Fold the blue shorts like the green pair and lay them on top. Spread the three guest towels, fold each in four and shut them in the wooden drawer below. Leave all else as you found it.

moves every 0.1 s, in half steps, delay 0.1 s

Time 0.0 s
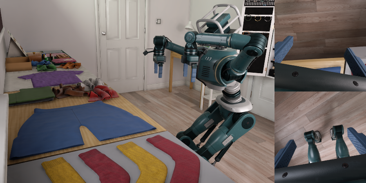C517 R533598642500600500484500599110e542554716 L568585573501600501515501401110e630535531

hold
R497482512499500502500
R494452532499502504500
R489432546500504507500
R488430547501504506500
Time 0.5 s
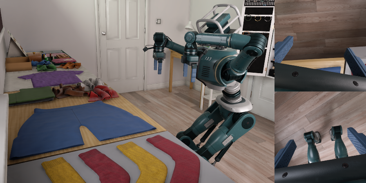C517 R532591646498600500485500599110e544552719 L568585573501600501515501401110e630535531

R489432546499504504500e526462534
R489432546498504506500e533452534
R488430547500504507500e537452531
R488432547501502506500e542450528
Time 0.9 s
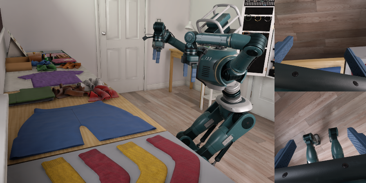C517 R529575656493600499488500599110e549544726 L568585573501600501515501401110e630535531

R486430546501502506500e546450525
R489430546500504507500e542458520
R489432546498504506500e541460518
R486432546499504504500e546458514
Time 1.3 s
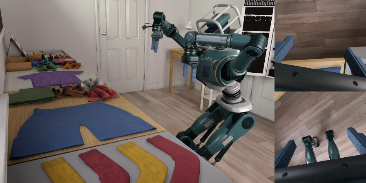C517 R527560667488599499491499600110e558533732 L568585573501600501515501401110e630535531

R488432547501504506500e547458509
R489432546500504507500e542464506
R488430547500504507500e531474504
R488432547500502507500e520484499
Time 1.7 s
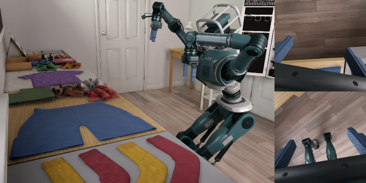C517 R524544677484599499494500600110e568525734 L568585573501600501515501401110e630535531

R486430546500502507500e516486494
R486430546501504506500e518482488
R487432544501504506500e530468479
R487434544501504506500e544460469
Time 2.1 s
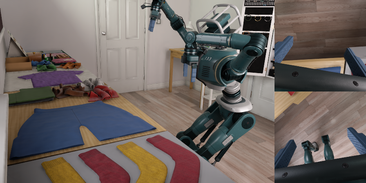C517 R521529687479598499496500600110e572521733 L568585573501600501515501401110e630535531

R490436544500504507500e544462459
R490440541e537466450
R491448535499502504500e530470443
R494470520e519484464
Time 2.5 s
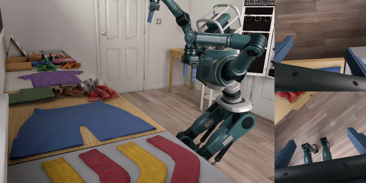C517 R519515696476597499498500600110e581513724 L568585573501600501515501401110e630535531

R497490508501502503500e505496489
hold
R500502500
hold
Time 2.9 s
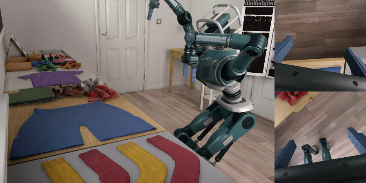C517 R518513698474597499499500600110e583511720 L568585573501600501515501401110e630535531

B501500501
B507502504
B517504510
B528507517
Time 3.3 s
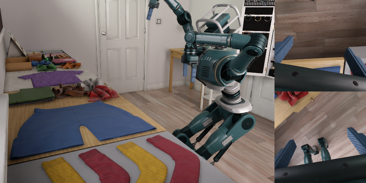C517 R517512696474596499498500600110e582511719 L567585572500600501516500401110e629535530

B539509523
B548512528
B555514532
B559516535
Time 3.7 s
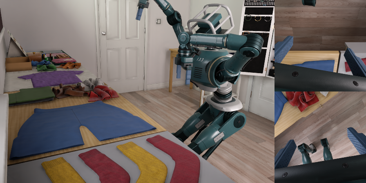C517 R496513680474597497491500600110e563511709 L556585560500600501524500403110e622535524

B562516537
B563517538
B561516537
B557515535
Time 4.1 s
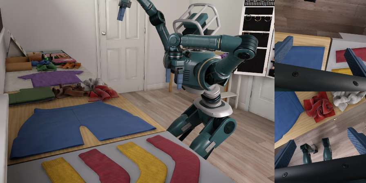C517 R468513652475597494479500598110e531511689 L541585539500600501535501406110e611535511

B551513531
B543511526
B535509521
B524506515
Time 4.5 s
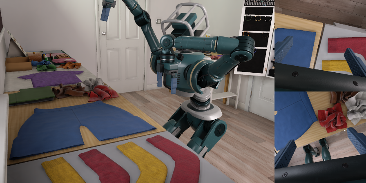C517 R448513627475597492471500596110e506511669 L532585522500600501543501410110e603535500

B514503508
hold
hold
hold
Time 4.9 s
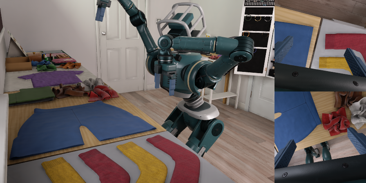C517 R444513621476597492469500595110e499511662 L530585518500600501545501411110e601535496

hold
hold
hold
hold
hold
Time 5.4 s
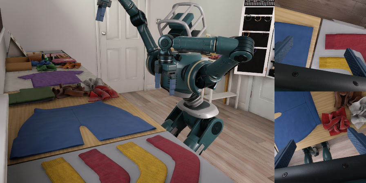C517 R444513621475597492469500595110e499511662 L530585518500600501545501411110e601535496

L499500502502498501500
L497500508507492504500
L495500511512486508500
L492500516516480508500e514506500
L488498521522474510500e518504502
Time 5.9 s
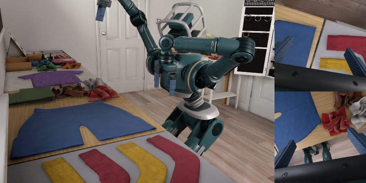C517 R444513621475597492469500595110e499511662 L529585519497600505550506413110e602536495

L485496526526468512500e520510499
L482492531532464514500e524516497
L478486533539458514500e527520496
L471476536548452515500e529524495
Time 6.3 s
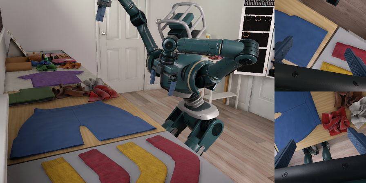C517 R444513621475597492469500595110e499511662 L526584525485596522567527430110e606538496

L468468534553448514500e529528495
L466458533561444509500e530532494
L461448530569442507500e529536493
L459436523578440506500e527540492
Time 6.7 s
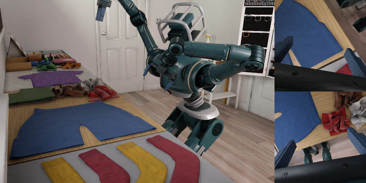C517 R444513621475597492469500595110e499511662 L519577532462579548582553478110e613544495

L456426512588440501500e525544490
L458418499596442496500e521548490
L458414484604446492500e519552489
L462414470611450487500
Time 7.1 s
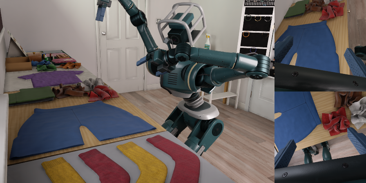C517 R444513622475597492469500595110e499511663 L509561535435540565575543549110e619553493

L464418452619456483500
L464428438626462480500
L463444425631468476500e497556483
L464462416636474475500e486560481
